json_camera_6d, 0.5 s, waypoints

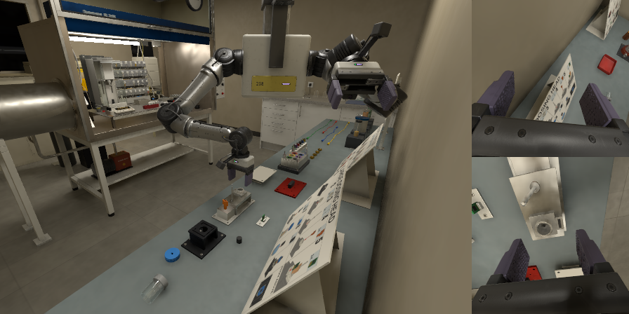R 16 88 887, -1 92 39, -81 -24 53, 68. L 267 -122 468, -10 81 -58, -99 -5 10, 94. Base. Camera 1394, 1 -92 -39
{"right": {"position": [0.016, 0.088, 0.887], "rotation": [-0.580, 0.312, -0.753, -0.815, -0.236, 0.529], "gripper": 0.068}, "left": {"position": [0.267, -0.122, 0.468], "rotation": [-0.050, -0.589, -0.807, -0.994, -0.052, 0.100], "gripper": 0.094}, "base": [0.000, 0.000, 0.000]}

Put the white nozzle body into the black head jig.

{"right": {"position": [0.015, 0.090, 0.882], "rotation": [-0.580, 0.312, -0.753, -0.815, -0.236, 0.530], "gripper": 0.068}, "left": {"position": [0.267, -0.122, 0.467], "rotation": [-0.050, -0.589, -0.807, -0.994, -0.052, 0.100], "gripper": 0.094}, "base": [0.000, 0.000, 0.000]}
